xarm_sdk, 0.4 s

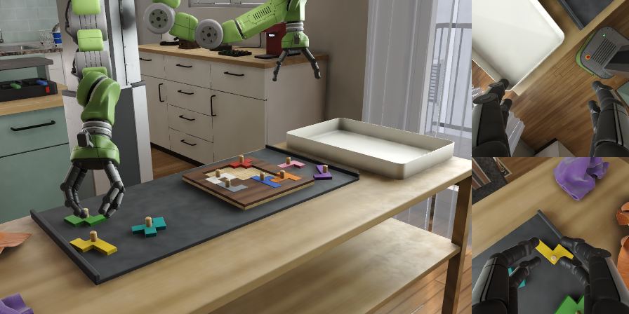R 453 -533 89, 34 -46 -82, -80 -59 0, 32, tips 18 -24 146, 18 24 147, -18 24 146, -18 -24 146. L 400 407 216, 9 -7 -99, -85 -52 -4, 126, tips 18 74 147, 18 -74 147, -18 -74 147, -18 74 147. Base. Camera 1186 -1064 484, -55 77 -32, 82 58 -2
right.set_servo_cartesian([453.1, -532.6, 89.2, -179.9, -35.2, -53.6])
right.set_gripper_position(218)
right.move_thumb(18.4, -24.3, 146.1)
right.move_index(18.4, 24.0, 146.7)
right.move_middle(-18.4, 23.6, 146.3)
right.move_ring(-18.4, -24.2, 146.5)
left.set_servo_cartesian([400.3, 407.3, 216.2, -177.6, -6.5, -58.8])
left.set_gripper_position(850)
left.move_thumb(18.4, 74.0, 146.6)
left.move_index(18.4, -74.1, 146.5)
left.move_middle(-18.4, -74.1, 146.5)
left.move_ring(-18.4, 74.1, 146.5)
base.move(0.0, 0.0, 0.0)

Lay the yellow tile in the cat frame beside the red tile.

right.set_servo_cartesian([452.3, -542.0, 76.1, -180.1, -35.4, -53.7])
right.move_thumb(18.4, -24.6, 146.0)
right.move_index(18.4, 24.3, 146.8)
right.move_middle(-18.4, 23.7, 146.2)
right.move_ring(-18.4, -24.3, 146.4)
left.set_servo_cartesian([400.5, 407.4, 216.0, -177.6, -6.4, -58.8])
base.move(0.0, -0.1, 0.0)
